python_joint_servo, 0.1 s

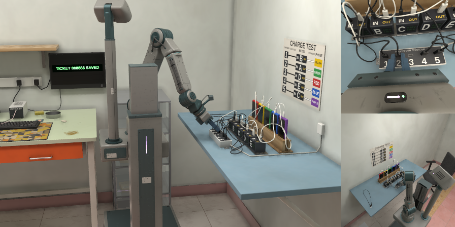R joints 109 15 -34 137 94 40 -133, -195 -364 55, -1 -69 -73, -100 1 0, 15. Torso joints 410. Base. Camera -2159 248 670, 95 -18 -25, -19 -98 0
arm.servo_j([1.909, 0.269, -0.587, 2.391, 1.647, 0.692, -2.315])
arm.gripper.move(0.015)
torso.move(0.410)
base.move(0.000, 0.000, 0.000)

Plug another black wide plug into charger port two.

arm.servo_j([1.898, 0.263, -0.589, 2.383, 1.606, 0.668, -2.265])
arm.gripper.move(0.000)
torso.move(0.409)
